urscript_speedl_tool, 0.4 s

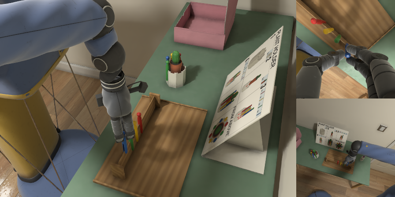R -110 652 539, 0 100 0, 29 0 -96, 2, tips 0 -13 177, 15 11 178, -15 12 178. Camera 806, -4 70 71, 100 5 0

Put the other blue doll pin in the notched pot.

speedl(in_tool([0.029, -0.029, -0.153, 0.00, 0.00, 0.00]), a=5)
rq_move(255)
set_thumb([0.000, 0.000, 0.000])
set_index([0.000, 0.000, 0.000])
set_middle([0.000, -0.003, 0.002])
